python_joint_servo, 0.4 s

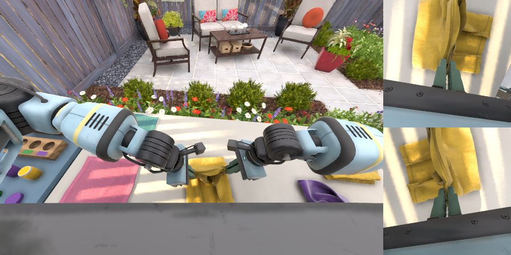R joints 94 56 -92 136 -106 63 -15, 334 -137 902, 3 38 -92, 100 6 5, 5. L joints 111 26 -110 130 -114 55 22, 320 3 902, 6 -38 -92, -100 -4 -4, 6. Torso joints 453. Base. Head 0 52. Camera 161 0 1361, 62 0 -78, 0 -100 0
right.servo_j([1.644, 0.981, -1.611, 2.365, -1.845, 1.102, -0.255])
right.gripper.move(0.005)
left.servo_j([1.936, 0.459, -1.914, 2.269, -1.989, 0.954, 0.387])
left.gripper.move(0.006)
torso.move(0.453)
base.move(0.000, 0.000, 0.000)
head.move(-0.001, 0.899)

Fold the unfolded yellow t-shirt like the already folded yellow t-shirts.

right.servo_j([1.555, 1.010, -1.701, 2.457, -2.070, 1.058, -0.153])
left.servo_j([1.837, 0.405, -1.978, 2.342, -2.233, 1.014, 0.573])
left.gripper.move(0.005)
head.move(0.001, 0.898)
